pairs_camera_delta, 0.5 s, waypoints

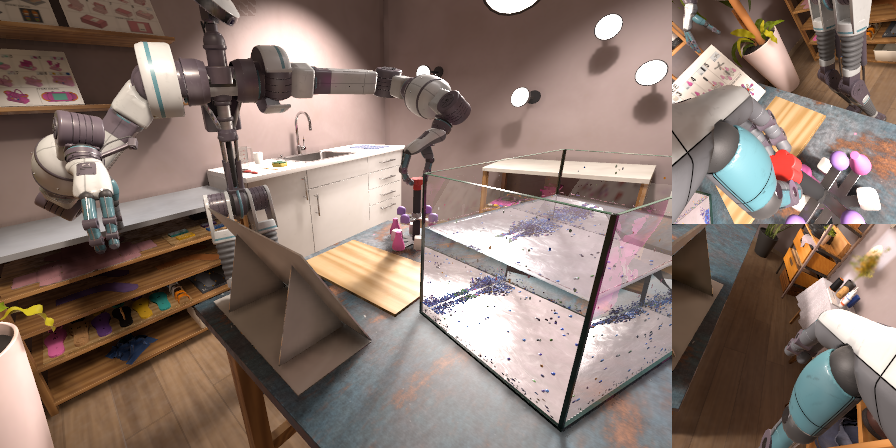R -508 19 692, 7 94 34, 47 27 -84, 119, tips 21 -14 152, 30 130 154, 6 130 155. L 282 -159 1057, 7 94 32, 97 -14 20, 38, tips 23 -29 153, 30 -87 155, 5 -88 155. Camera 470, -7 -94 -34

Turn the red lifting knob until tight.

R: position x=+0 y=+0 z=+0 rotation rx=+0.0 ry=+0.0 rz=-0.1 thumb thumb_x=+0 thumb_y=+0 thumb_z=+0 index index_x=+0 index_y=+0 index_z=+0 middle middle_x=+0 middle_y=+0 middle_z=+0 | L: position x=+5 y=+0 z=-3 rotation rx=+4.6 ry=+55.0 rz=+19.3 grip=-14 thumb thumb_x=-1 thumb_y=-11 thumb_z=-3 index index_x=+0 index_y=+8 index_z=-2 middle middle_x=+1 middle_y=+5 middle_z=-1
